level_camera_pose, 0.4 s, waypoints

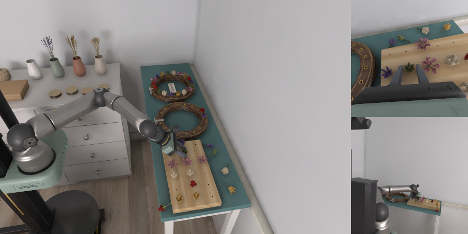R 60 872 725, 70 71 4, 5 0 -100, 35. Base. Camera 928, 2 67 74, 100 -2 0
R515718431570571504505500400035 B500500500

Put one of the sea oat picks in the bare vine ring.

R515718431570571503504500400032
